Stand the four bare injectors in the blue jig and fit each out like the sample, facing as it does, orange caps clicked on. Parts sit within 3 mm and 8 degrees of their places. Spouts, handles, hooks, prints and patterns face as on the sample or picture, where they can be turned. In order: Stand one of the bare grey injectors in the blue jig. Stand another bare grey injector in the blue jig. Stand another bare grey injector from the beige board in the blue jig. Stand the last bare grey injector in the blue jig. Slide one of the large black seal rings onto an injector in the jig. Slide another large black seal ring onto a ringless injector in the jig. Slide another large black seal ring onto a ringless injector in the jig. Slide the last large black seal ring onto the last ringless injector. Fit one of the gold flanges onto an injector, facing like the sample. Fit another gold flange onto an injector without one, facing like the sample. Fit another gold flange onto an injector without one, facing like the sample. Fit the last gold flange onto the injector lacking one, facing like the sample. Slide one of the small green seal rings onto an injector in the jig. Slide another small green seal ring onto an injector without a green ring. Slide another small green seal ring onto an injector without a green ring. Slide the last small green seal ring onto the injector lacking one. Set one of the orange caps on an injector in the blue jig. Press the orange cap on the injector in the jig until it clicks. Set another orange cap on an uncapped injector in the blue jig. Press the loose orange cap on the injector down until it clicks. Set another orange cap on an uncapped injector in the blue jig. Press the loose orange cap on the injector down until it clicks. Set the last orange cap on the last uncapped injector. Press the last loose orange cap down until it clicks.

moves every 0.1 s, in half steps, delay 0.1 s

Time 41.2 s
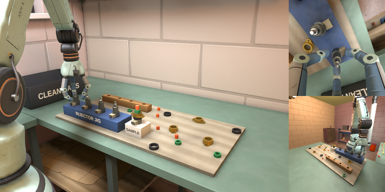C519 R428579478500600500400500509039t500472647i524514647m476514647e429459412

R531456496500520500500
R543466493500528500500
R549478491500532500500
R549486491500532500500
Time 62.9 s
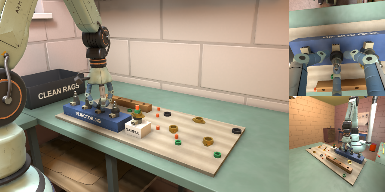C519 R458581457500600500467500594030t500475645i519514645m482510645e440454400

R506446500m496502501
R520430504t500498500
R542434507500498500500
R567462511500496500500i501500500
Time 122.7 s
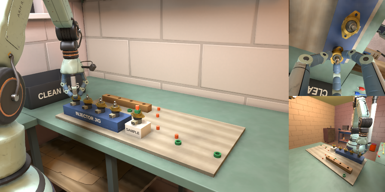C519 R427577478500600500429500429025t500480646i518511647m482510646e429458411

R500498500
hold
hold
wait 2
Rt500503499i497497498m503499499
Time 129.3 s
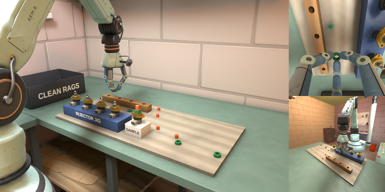C519 R467572482500600501406500466015t500484647i513508647m486508647e444464414

R512486404499534499500
R511486406499532499500
R511484408497532500500
R511484411499530501500
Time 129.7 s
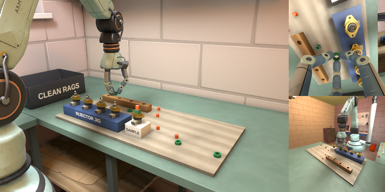C519 R470569464500600501401500488015t500484647i513508647m486508647e441454399

R510488423499526501500
R508490444497520500500
R504494469497512500500
R502498490
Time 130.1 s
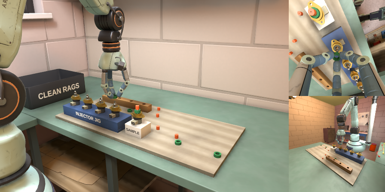C519 R472566446500600501400500510015t500484647i513508647m486508647e438449387

hold
hold
R500512500
R500522500
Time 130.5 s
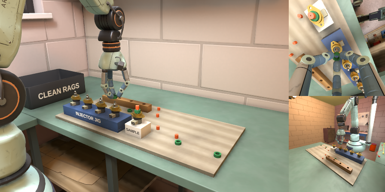C519 R472567446500600500401500510015t500484647i513508647m486508647e438449386

R500524500
R500518500
R500512500
R500510500
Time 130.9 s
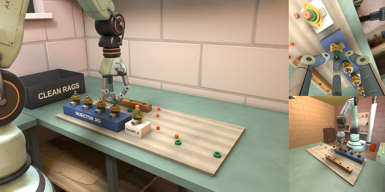C519 R472571445500600500401500510015t500484647i513508647m486508647e439450389

hold
hold
hold
R500510500t500505498i494495497m506496497
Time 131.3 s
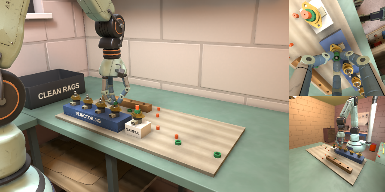C519 R472572445500600500401500510016t500484647i513508647m486508647e440450390

R501518501t500506497i493494496m507495496
R501524501i492494496
R500528500t500506498i492495496
R500524500
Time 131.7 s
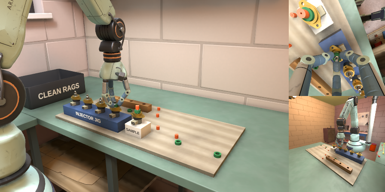C519 R472575446500600500401500510015t500484646i513507646m486507646e441451391

R500526500
hold
hold
R500512500
R500502500
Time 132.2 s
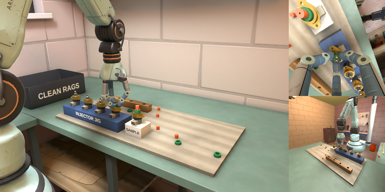C519 R472575445500600500401500510015t500484647i512507645m486507645e441451392

R500500500
hold
hold
hold
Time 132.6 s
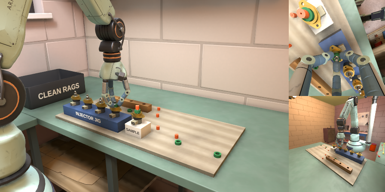C519 R472575445500600500401500510015t500484647i513508647m486507646e441451391

R500500500i491494495m507497497
hold
hold
hold
R500500500
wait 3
Rt500504498i494496497m505497498
Rt500501499i498499499m501499499
Rt500499500i501501500m499501500
Rt500497500i503502500m497502500
Rt500495500i504502500m496502500
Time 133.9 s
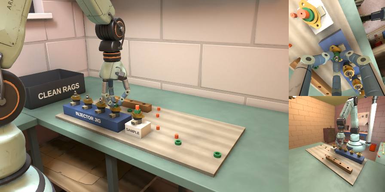C519 R472574445500600500401500510017t500483647i513508647m485508646e441451391

Rt500496500m497502500
Ri503501500m499501500
hold
R500496500m500501501
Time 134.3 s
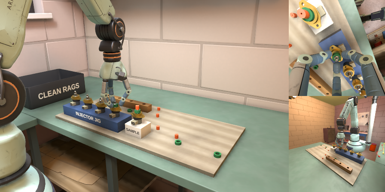C519 R472574445500600500401500510025t500478647i517510647m482510646e441451391

R500482503
R502468509
R508462523
R513470540
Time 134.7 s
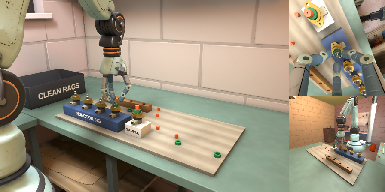C519 R473570447500600500401500510026t500478647i518511647m482511647e440450389

R519496559
R521522573
R522540577
R522548575
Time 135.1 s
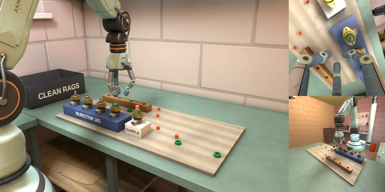C519 R476569458499600500401500510026t500478647i518511647m482511647e443454397

R524550573
R521546570
R517538557
R512528543
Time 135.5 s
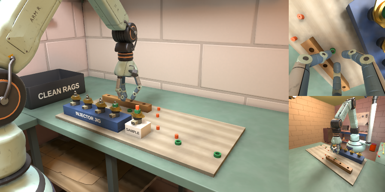C519 R481580474499600499401499510026t500478647i518511647m482511647e450465412

R506514521
hold
hold
hold
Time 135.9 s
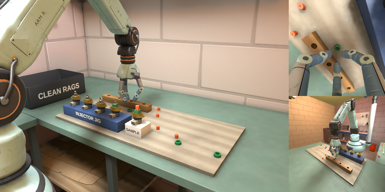C519 R482583480500600500401500510026t500478647i518511647m482511647e452469417

R500520497
R500538497
R500540497
R500536497
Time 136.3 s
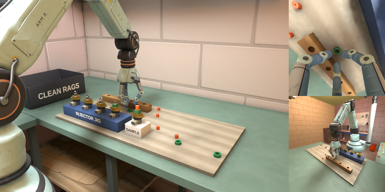C519 R482589480500600500401500510026t500478647i518511647m482511647e452471418

R500528497
R499518499
R500508500m499499500
Rm498499500
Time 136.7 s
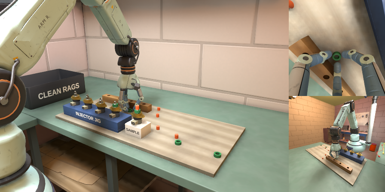C519 R482594479500600500401500510026t500478647i518511647m483511647e454473420

R501502501
hold
Rt500506500i495497500m503496500
hold
Rt500506500i495497500m504496500
R500500500t500501500i499499500m504497500
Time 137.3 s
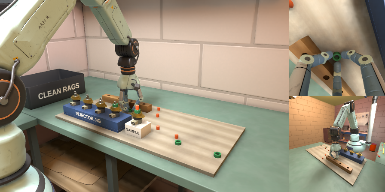C519 R482594479500600500400500510019t500482647i515509647m485510647e454473420

Rt500502499i497498499m501498499
Rt500503498i496498498m502498498
R499496499
R495476494i497498498m502499499
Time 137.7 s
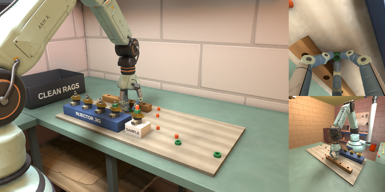C519 R482594479500600500401500510016t500484647i514509647m486508646e454473420

R486452488t500502499
R470434473
R455428457
R441430445
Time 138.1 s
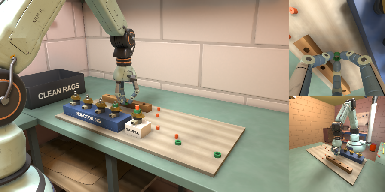C519 R479585476500600500401500510016t500484646i514509647m486508647e450467415

R434436441
R434444441
R436452442
R450470454
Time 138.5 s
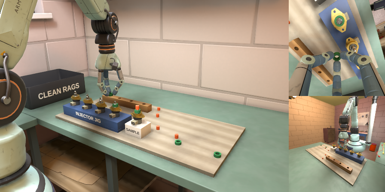C519 R465570464500600501401500510016t500484646i514508647m486508647e440454399

R466488469
R482498484
hold
hold
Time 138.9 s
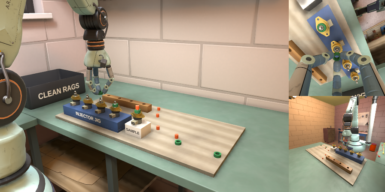C519 R457566456500600500401500510016t500484646i514508647m486508647e436450391

Ri499497499m503499499
R500502500
R500510500
R500520497
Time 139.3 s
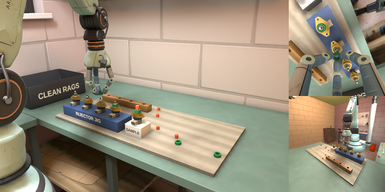C519 R457567456500600500401500510016t500484647i515508647m487509646e436450391

R501524499
R500520500i497499499
R500514500
R500508500
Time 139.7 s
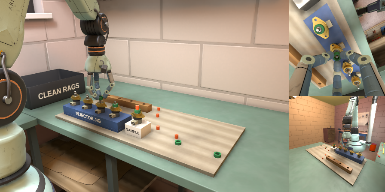C519 R457571456500600500401500510016t500484647i515508647m487509646e437451393

R500504500
hold
hold
R499510501t500504499i495497498m503497498
R499518501i494497498m504497498
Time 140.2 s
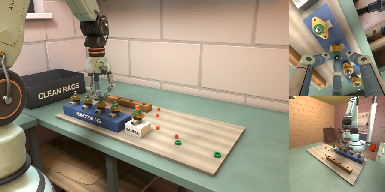C519 R457572456500600500401500510016t500483647i515508647m487509646e437451394

R501524501t500505498i493496497m504497498
R501528501t500506498m505496498
R500524500i492495496m506496497
R500524500t500506497
